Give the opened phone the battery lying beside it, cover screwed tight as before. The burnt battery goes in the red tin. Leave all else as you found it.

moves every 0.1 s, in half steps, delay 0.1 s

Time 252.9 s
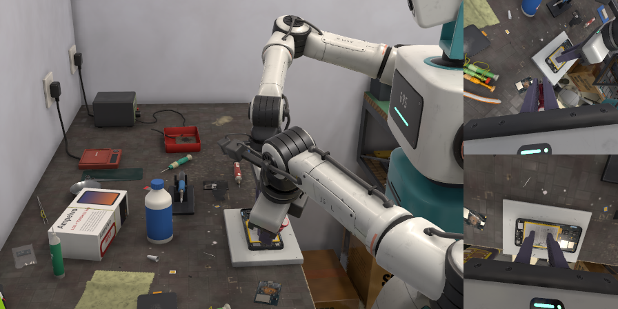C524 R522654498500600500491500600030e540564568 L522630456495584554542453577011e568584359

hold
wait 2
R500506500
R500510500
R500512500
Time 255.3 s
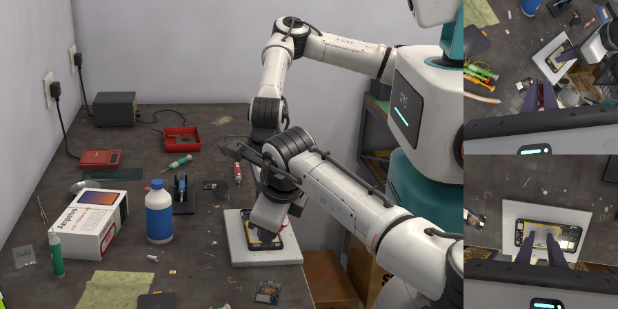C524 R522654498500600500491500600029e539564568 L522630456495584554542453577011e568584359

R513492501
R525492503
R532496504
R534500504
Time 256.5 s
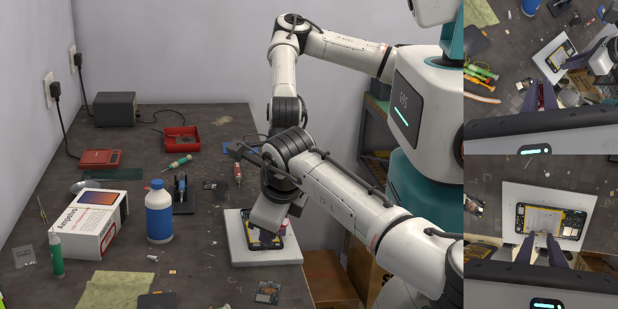C524 R531654499500600500491500600030e540563570 L522630456495584554542453577011e568584359

hold
hold
hold
R498496505500504500500
R492490512500510500503
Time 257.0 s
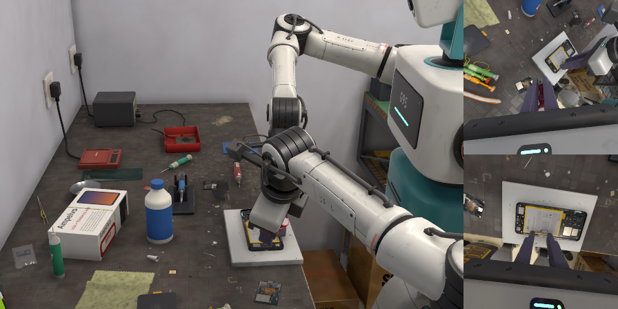C524 R531654499500600500491500600030e540563570 L522630456495584554542453577011e568584359

R479486528500526500500
R465486547500544500500
R454490562500560500500
R450494570500572500500e522494545
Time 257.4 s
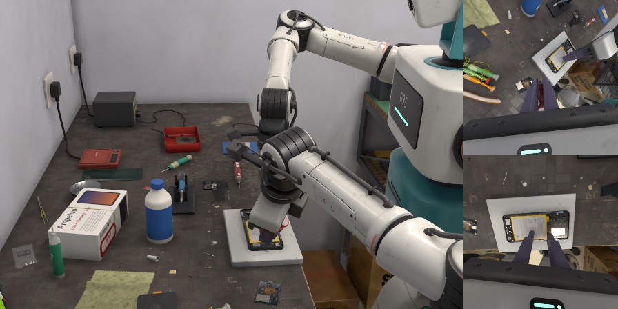C524 R526651507500600500517500599033e543562575 L522630456495584554542453577011e569584359

R449498570500578500500e523492540
R449500570500578500500
R449500570502578499500
R449500570503578501500
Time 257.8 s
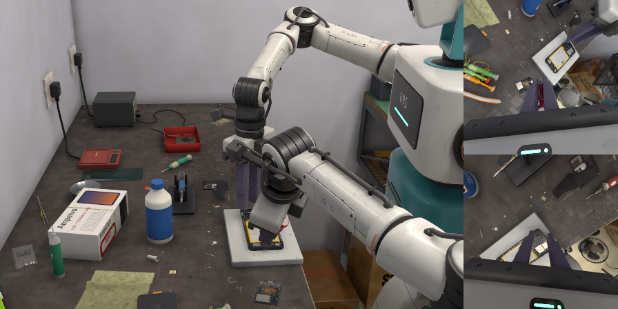C524 R514651523500600500570500571033e548561585 L522630456495584554542453577011e569585359

R450504568501570502500
R453510564500560500500
R460520555500538500500
R469524545503518501500
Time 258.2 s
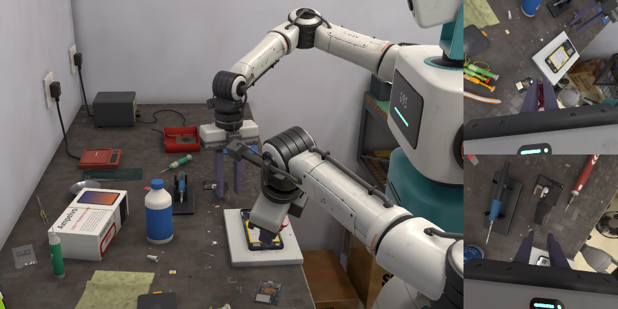C524 R503652538500600500596500529033e551563591 L522630456495584554542453577011e569585359

R478522531503506501500
R486516519
R495508509
R499502503
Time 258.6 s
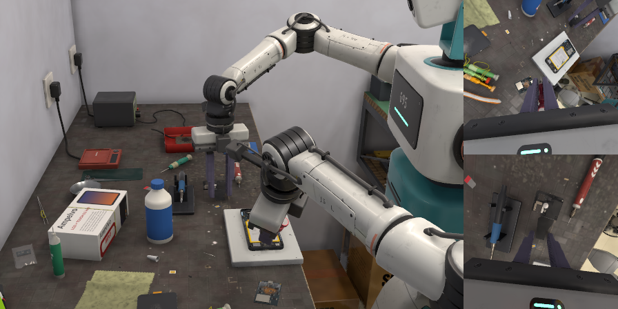C524 R499657544500600500597500524033e551566592 L522630456495584554542453577011e568585359

hold
hold
R499504498
R499508498498500501500
R499508498
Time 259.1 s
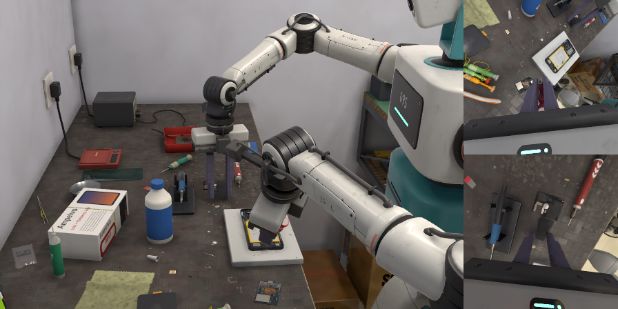C524 R499657543500600500597500524033e551566592 L522630456495584554542453577011e568585359

R498506501
R498504501
R500504500
hold
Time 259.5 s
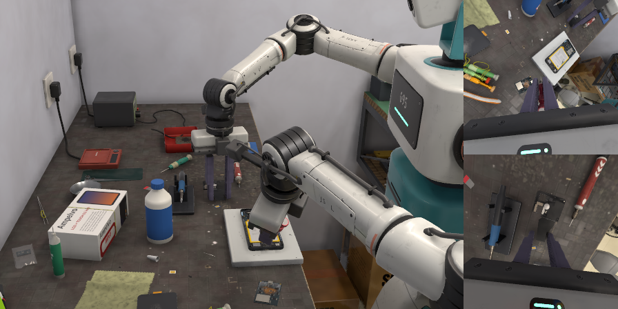C524 R498659544500600500597500524033e551567592 L522630456495584554542453577011e568585359

hold
R502500499500500500492
hold
hold
hold
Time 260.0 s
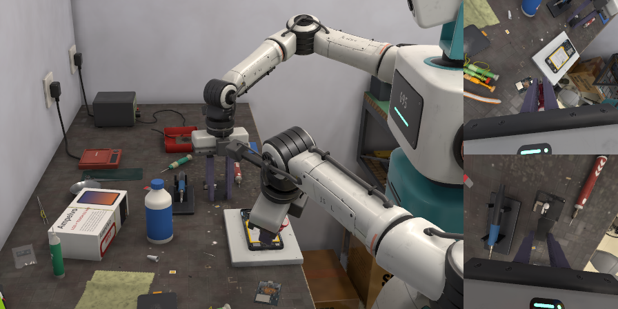C524 R499659543500600500597500524033e551567592 L522630456495584554542453577011e568585359

hold
hold
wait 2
R500500500500500500495
hold
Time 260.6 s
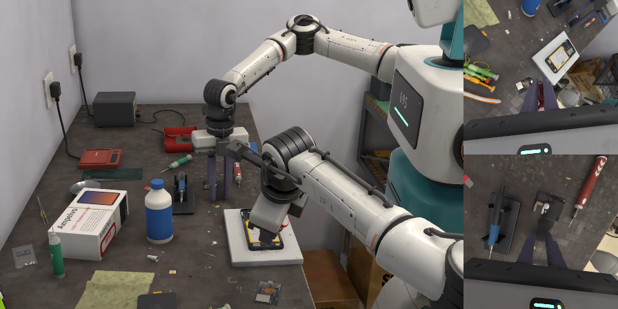C524 R499659543500600500597500524025e551567592 L522630456495584554542453577011e568585359

hold
hold
hold
hold
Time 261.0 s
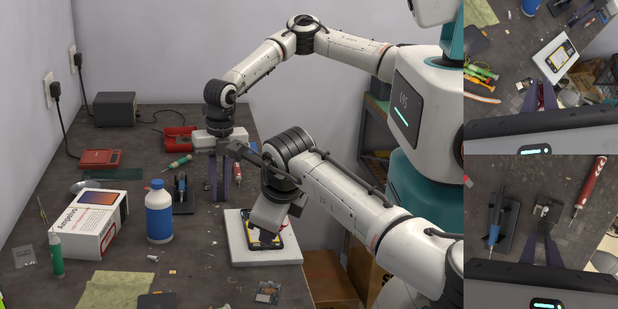C524 R499659543500600500597500524020e551567592 L522630456495584554542453577011e568585359

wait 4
R500498500
hold
hold
R500498500
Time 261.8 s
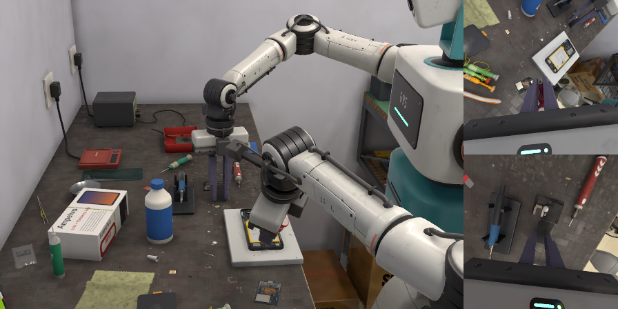C524 R499659543500600500597500524020e551567592 L522630456495584554542453577011e568585359

hold
R500498500500500500513
R498496501
R498496501
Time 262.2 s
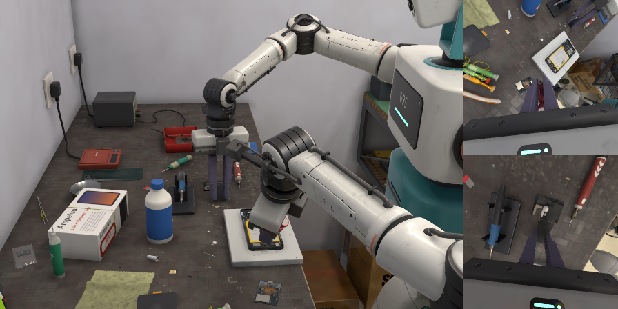C524 R499658543500600500597500524020e551567592 L522630456495584554542453577011e568585359

R500498500
hold
hold
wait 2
R501502493500498500500
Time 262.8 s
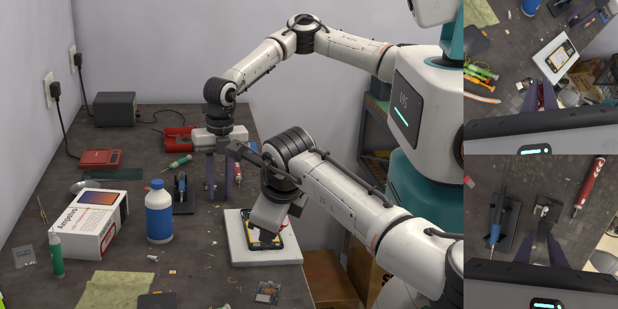C524 R499658544500600500597500524033e551567592 L522630456495584554542453577011e568585359

R504506488500496500500
R505506491
R503504497
R500504500
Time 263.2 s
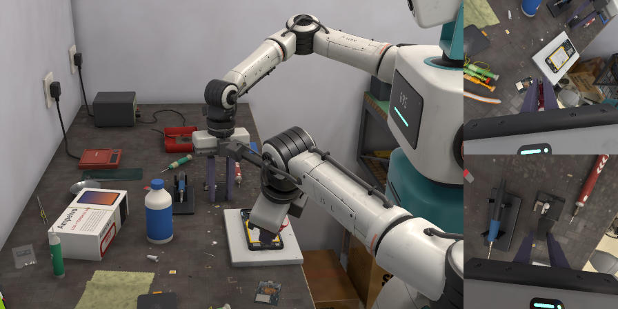C524 R499659542500600500597500526033e550567592 L522630456495584554542453577011e568585359

R500506500
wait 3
R500500500500500500493
hold
hold
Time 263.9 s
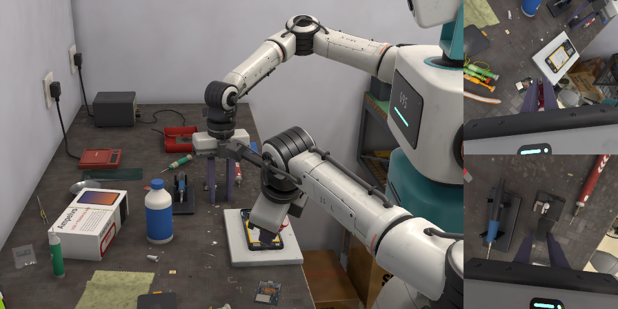C524 R499660542500600500597500526033e550567592 L522630456495584554542453577011e568585359

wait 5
R500500500500500500494
hold
hold
hold
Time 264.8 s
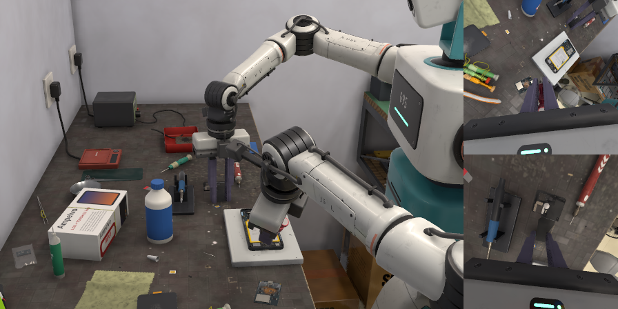C524 R499660542500600500597500526026e550567592 L522630456495584554542453577011e568585359

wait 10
R500498500
hold
R500496500
R500494500
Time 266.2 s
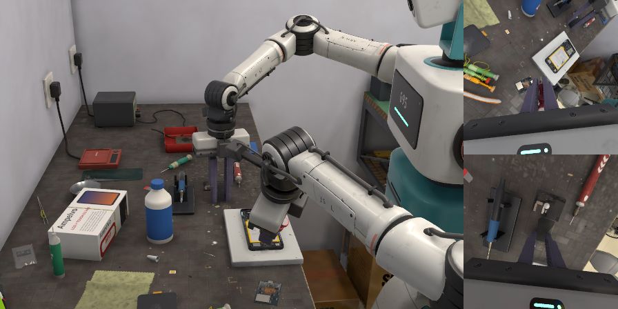C524 R499659542500600500597500526023e550567592 L522630456495584554542453577011e568585359

R500490500
R500488500
R500490500
R500494500
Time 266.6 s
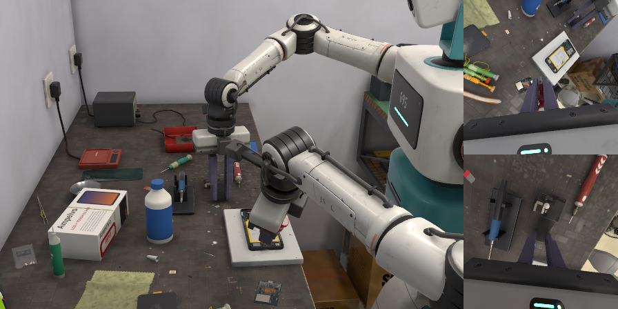C524 R499657542500600500597500526023e551566592 L522630456495584554542453577011e568585359

hold
hold
hold
R501496497
R503490492e497490493
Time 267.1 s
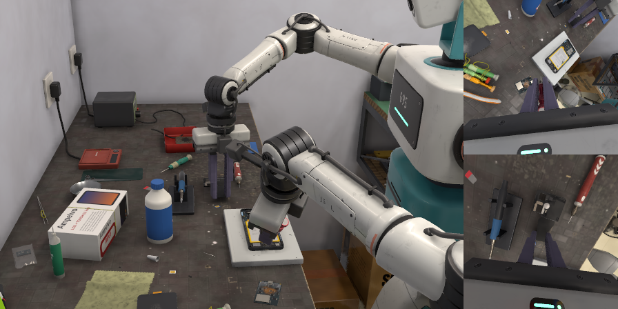C524 R499657542500600500597500526023e551566592 L522630456495584554542453577011e568585359

R508484484e496484489
R516480474
R523482461
R530486447
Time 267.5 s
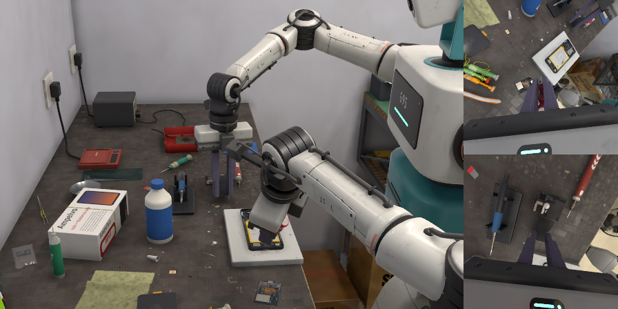C524 R501653538499600500597501526023e551563591 L522630456495584554542453577011e568585359

R535492436
R538496429
R541500425499502498500
R541500425
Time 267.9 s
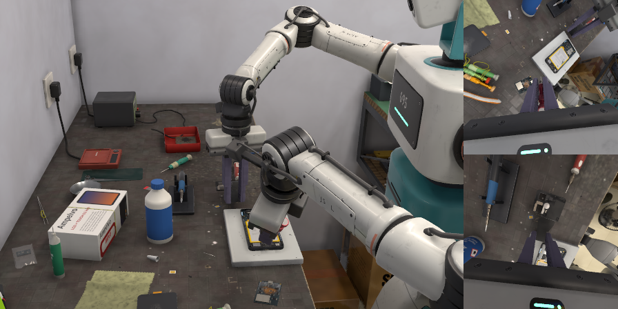C524 R509651525499600500597501526023e548561585 L522630456495584554542453577011e568585359

R540500428
R539500430
R534502439
R529504449500502500500
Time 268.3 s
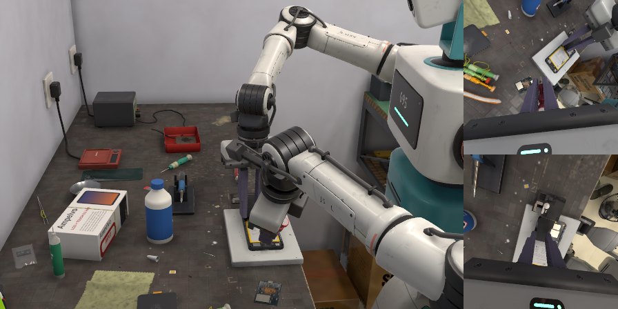C524 R518651508500600500597500525023e543559575 L522630456495584554542453577011e568585359

R521504461
R516504470e494494474
R510504481
R506502489
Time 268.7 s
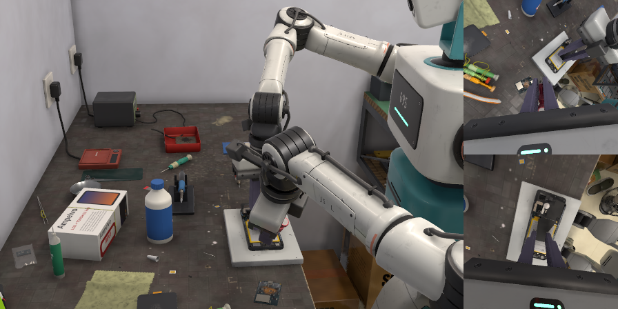C524 R523652499500600500597500524023e541559567 L522630456495584554542453577011e568585359

hold
hold
hold
R500502500
R500504500500498500500
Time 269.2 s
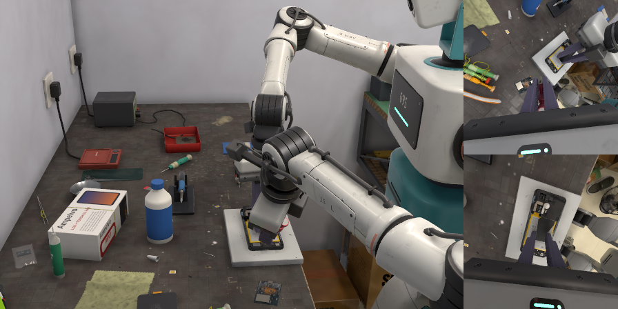C524 R524653498500600500597500524023e540558566 L522630456495584554542453577011e568585359

R500504500
R500504500
R500504500
hold
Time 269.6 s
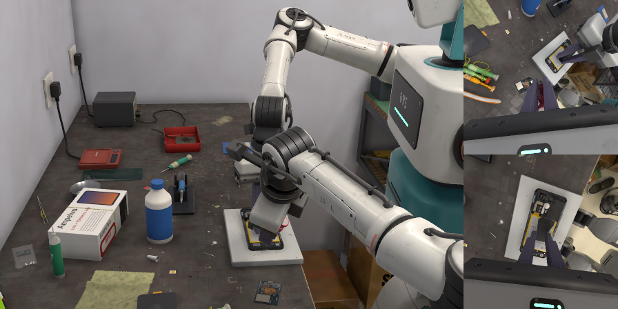C524 R524654498500600500597500525023e540559566 L522630456495584554542453577011e568585359

R500502500
R500504500
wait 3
R500502500500500500510
hold
hold
